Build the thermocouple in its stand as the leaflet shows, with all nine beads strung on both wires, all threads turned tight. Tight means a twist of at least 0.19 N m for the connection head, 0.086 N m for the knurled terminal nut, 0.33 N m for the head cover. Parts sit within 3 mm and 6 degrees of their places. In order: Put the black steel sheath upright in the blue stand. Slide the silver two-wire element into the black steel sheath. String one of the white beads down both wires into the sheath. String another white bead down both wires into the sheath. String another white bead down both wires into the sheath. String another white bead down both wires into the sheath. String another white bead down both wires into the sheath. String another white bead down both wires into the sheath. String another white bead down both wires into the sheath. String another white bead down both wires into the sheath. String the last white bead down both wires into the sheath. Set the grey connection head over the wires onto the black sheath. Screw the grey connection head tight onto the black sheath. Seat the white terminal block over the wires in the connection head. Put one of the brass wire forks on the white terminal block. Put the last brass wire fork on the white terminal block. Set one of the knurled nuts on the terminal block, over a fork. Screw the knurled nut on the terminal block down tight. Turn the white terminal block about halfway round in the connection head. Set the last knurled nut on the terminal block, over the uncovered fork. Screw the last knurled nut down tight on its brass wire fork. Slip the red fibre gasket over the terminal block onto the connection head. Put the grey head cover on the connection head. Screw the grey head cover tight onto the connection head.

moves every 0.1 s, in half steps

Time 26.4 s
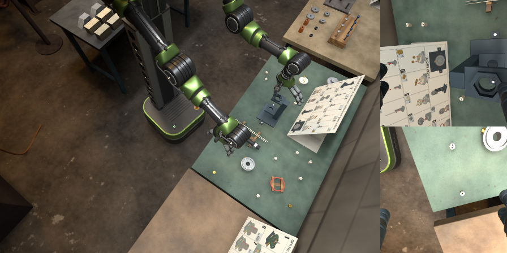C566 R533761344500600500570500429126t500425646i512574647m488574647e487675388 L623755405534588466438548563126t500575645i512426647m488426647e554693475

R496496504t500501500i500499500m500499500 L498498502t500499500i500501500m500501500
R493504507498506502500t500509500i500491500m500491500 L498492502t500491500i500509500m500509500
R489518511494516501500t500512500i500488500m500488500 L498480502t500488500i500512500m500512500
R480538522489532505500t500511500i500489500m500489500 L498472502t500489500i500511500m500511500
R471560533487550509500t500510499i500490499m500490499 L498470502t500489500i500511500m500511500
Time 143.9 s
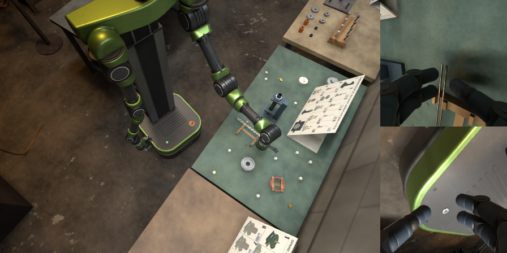C566 R414922399538584538496460592030t500476645i512523646m488523646e416786409 L606813366537584540443555438013t500516646i512486647m488486647e544754424

L509524515
L509522513
hold
L503506506
hold
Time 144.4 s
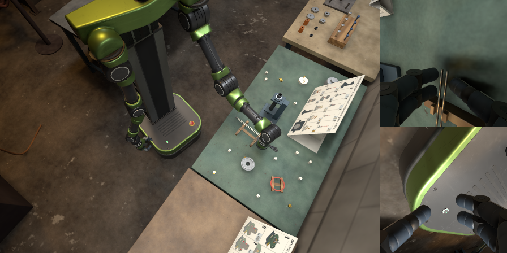C566 R414922399538584538496460592030t500476645i512523646m488523646e416786409 L608817368537584540444555438013t500516646i512486647m488486647e544755425

hold
hold
Lt500494500i500505500m500505500
hold
Li500505500m500505500
Lt500499500i500501500m500501500
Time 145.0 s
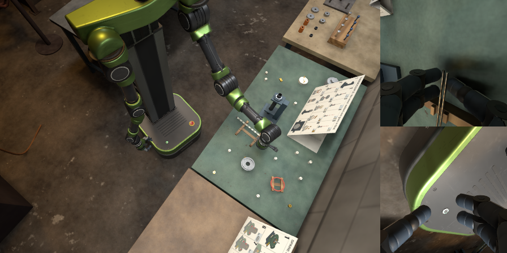C566 R414922399538584538496460592030t500476645i512523646m488523646e416786409 L608818369537584540444555438004t500510646i512489647m488489647e544755425

Lt500495498i500504499m500504499
Lt500491496i500506497m500506497
Lt500490495i500508497m500508497
Lt500492496
hold
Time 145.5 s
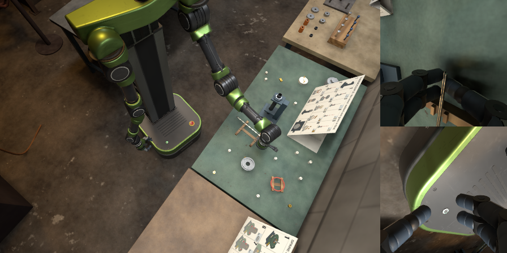C566 R414922399538584538496460592030t500476645i512523646m488523646e416786409 L608818369537584540443555438000t500507644i512492646m488491646e544755425

Lt500493497
Lm500507497
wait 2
L498480502491500491500
L493458505482500482500
L487438511474500473500
L482424518469498467500
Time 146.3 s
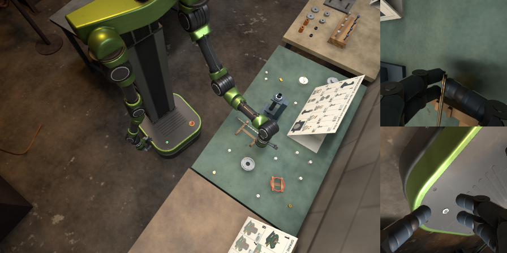C566 R414922399538584538496460592030t500476645i512523646m488523646e416786409 L608812369543584533448554434000t500507644i512492646m488491646e540762430

L476414524466498460500
L471408529464498458500
L468408535464498458500
L468410543466494460500
L467416551468490461500
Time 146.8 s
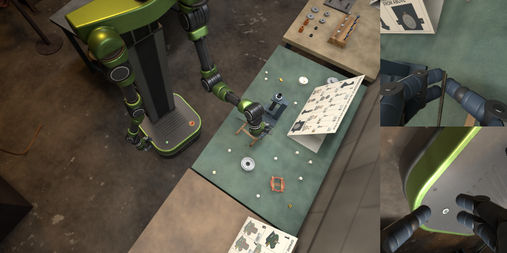C566 R414922399538584538496460592030t500476645i512523646m488523646e416786409 L603796373563576515461548421000t500507644i512492646m488491646e526776446

L469422555470486461500
L466428561472482461500
L464432563472478461500
L456438564472478459500
L450442563474478459500
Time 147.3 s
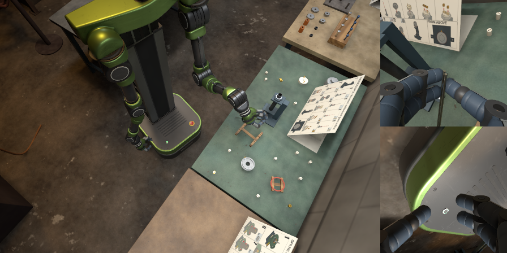C566 R414922399538584538496460592030t500476645i512523646m488523646e416786409 L597780385581559509483537409000t500507644i512492646m488491646e513784461

L444446563474478457500
L438450558476478457500
L432454556478478456500
L427458551478480456500
L421462547480480454500
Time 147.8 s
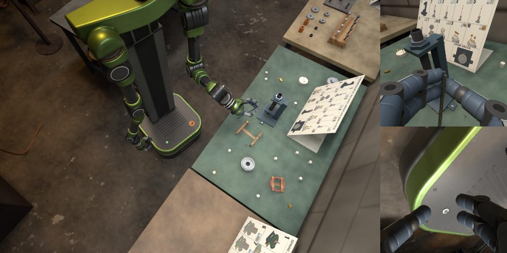C566 R414922399538584538496460592030t500476645i512523646m488523646e416786409 L583768398594532515509520402000t500507644i512492646m488491646e502786479

L418466542480482454500
L416468536482482454500
L418472532482482454500
L427472525486484460500t500496499
L444472519491488469500m500503499
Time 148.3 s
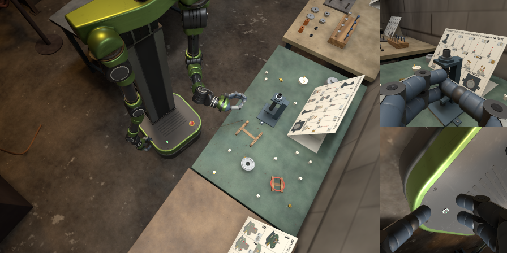C566 R414922399538584538496460592030t500476645i512523646m488523646e416786409 L568762405597507523523503403000t500504643i512495645m488495645e500786491

L473472509497492486500t500496498
L500470504502496498500t500496498i500504499m500504499
L510464501502498504500t500498499i500502499m500502499
L512452499502498504500t500502502i500499501m500499501
L520430502500494502500t500502501
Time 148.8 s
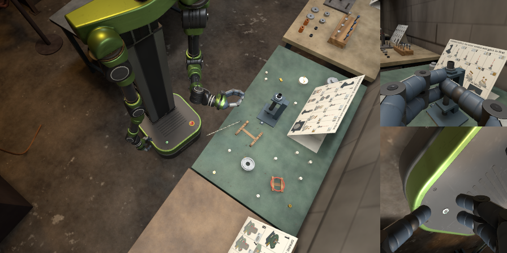C566 R414922399538584538496460592030t500476645i512523646m488523646e416786409 L565754407596500528528500404000t500504643i512495645m488494645e501786488

L532410505500490500500
L551398509500484500500t500499500i500501500m500501500
L567398511500480500500t500496499i500503499m500503499
L557424510500484500500t500493497i500506497m500506497
Lt500496499i500503499m500504499
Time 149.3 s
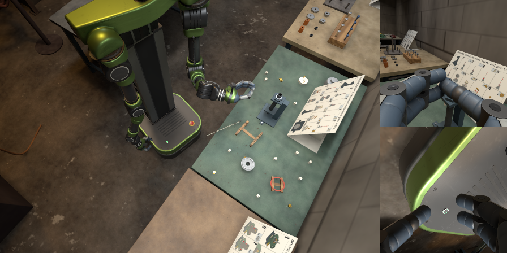C566 R414922399538584538496460592030t500476645i512523646m488523646e416786409 L575736408593500538538500407000t500503644i512495646m488495646e503786472

L512484505t500501500i500501500m500501500
L502494504t500501500
hold
Lt500499500
hold
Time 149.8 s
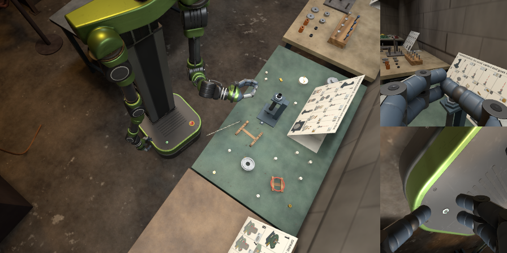C566 R414922399538584538496460592030t500476645i512523646m488523646e416786409 L576734408592500539539500408000t500504644i512495646m488495646e503786470

B499505500
B497516500
B495525500
B494525500
B496515500
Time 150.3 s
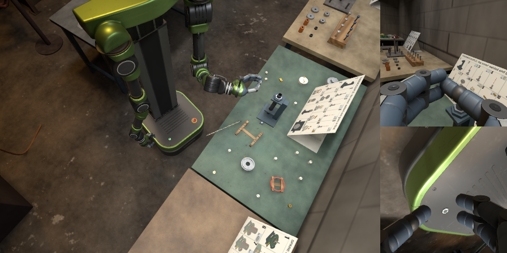C566 R420922407538585538496461592030t500476645i512523646m488523646e422786416 L583734417592501539539500408000t500504644i512495646m488495646e509786477

hold
hold
hold
hold
hold
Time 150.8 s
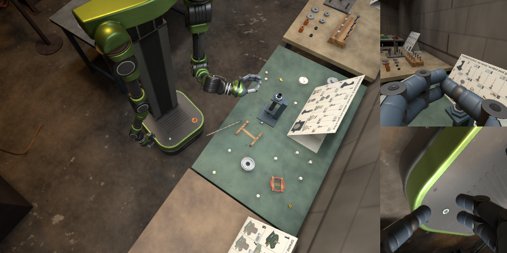C566 R419922407538584538496460592030t500476645i512523646m488523646e422786416 L582733415592500539539500408000t500504644i512495646m488495646e509786478

hold
hold
hold
L490510495514504499500
L483522492532508499500t500501500i500499500m500499500
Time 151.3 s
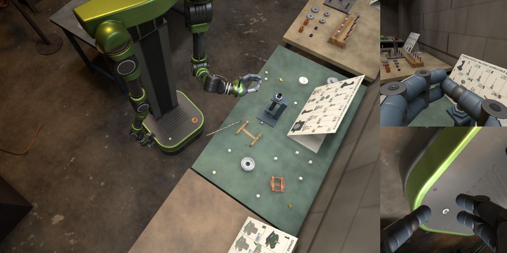C566 R420922407538584538496460592030t500476645i512523646m488523646e422786416 L582734416593499538538504407000t500504644i512495646m488495646e509786478

L471540487559516496500t500506500i500495500m500495500
L460552482583524492500t500511501i500492500m500492500
L454560479602530488500i500492500m500492500
L452564477614534485500t500507501m500494501
L452564477618536481500
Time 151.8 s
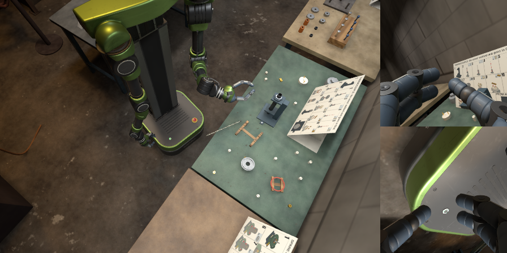C566 R420922407538584538496460592030t500476645i512523646m488523646e422786416 L574745411596475511524559423012t500515646i512486646m488486646e506786494

L454564479621540478500
L454562479619544473500
L456560480619546471500
L456558480618550469500
L456556478616552469500
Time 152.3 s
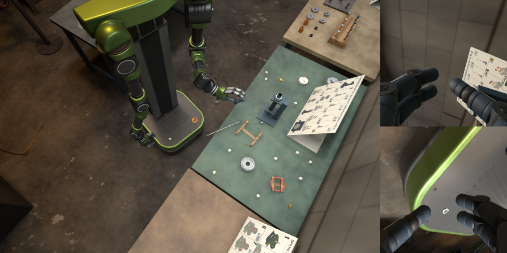C566 R420922407538584538496460592030t500476645i512523646m488523646e422786416 L564758405584471455526596486013t500516646i512486646m488485647e505783513

L456558478614556467500
L456556476612560465500
L454558473608566462500
L454558473604568462500
L455558471600572460500
